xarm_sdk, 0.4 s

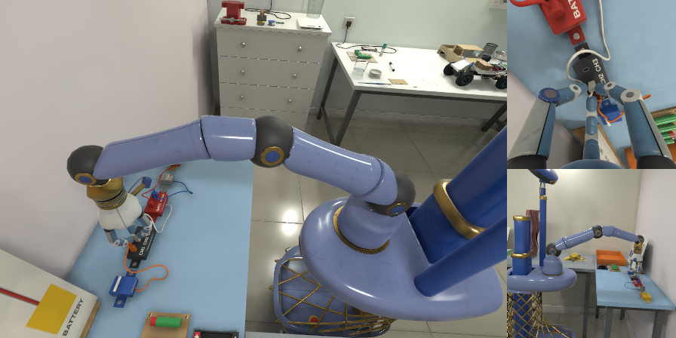R 681 85 60, 0 1 -100, -62 79 1, 14, tips 0 -16 147, 13 7 146, -13 8 146. Base. Camera 389 373 635, -1 -69 -72, -100 -5 6
arm.set_servo_cartesian([681.4, 85.4, 59.5, 179.6, 0.4, -141.8])
arm.set_gripper_position(86)
arm.move_thumb(0.0, -16.1, 146.6)
arm.move_index(12.6, 7.4, 146.2)
arm.move_middle(-12.7, 7.7, 146.4)
base.move(0.0, 0.0, 0.0)

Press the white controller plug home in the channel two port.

arm.set_servo_cartesian([681.4, 85.4, 59.4, 179.6, 0.5, -141.8])
arm.set_gripper_position(134)
arm.move_thumb(0.0, -19.1, 147.1)
arm.move_index(16.7, 9.6, 146.3)
arm.move_middle(-16.7, 9.4, 147.2)
base.move(0.2, -0.1, 0.0)
